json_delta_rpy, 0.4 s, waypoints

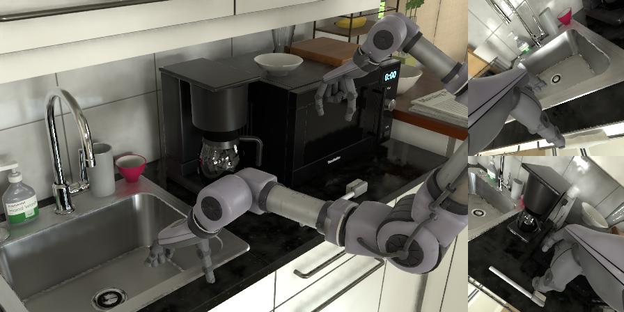R 507 -264 269, -4 8 -100, 99 -12 -5, 37, tips 15 10 124, 24 81 126, 5 44 74, -11 40 66, -27 38 60. L 583 220 74, 0 0 -100, -100 0 0, 96, tips 15 12 123, 26 -105 124, 5 -106 125, -16 -106 122, -40 -102 103. Base. Camera 22 852 725, 52 -74 -43, -82 -58 0

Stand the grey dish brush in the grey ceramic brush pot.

{"right": {"position": {"x": -18.1, "y": -89.7, "z": -132.3}, "rotation": {"roll": 3.9, "pitch": -0.8, "yaw": -10.9}, "grip": 0.36, "thumb": {"thumb_x": 0.0, "thumb_y": 1.9, "thumb_z": 0.0}, "index": {"index_x": -0.1, "index_y": -1.6, "index_z": 0.0}, "middle": {"middle_x": 0.0, "middle_y": 0.0, "middle_z": 1.0}, "ring": {"ring_x": 0.0, "ring_y": 0.0, "ring_z": 0.5}, "little": {"little_x": 0.0, "little_y": 0.0, "little_z": 0.5}}, "left": {"position": {"x": -0.3, "y": 0.0, "z": -0.2}}, "base": {"forward": -0.1, "left": 0.0, "turn_left": 0.0}}
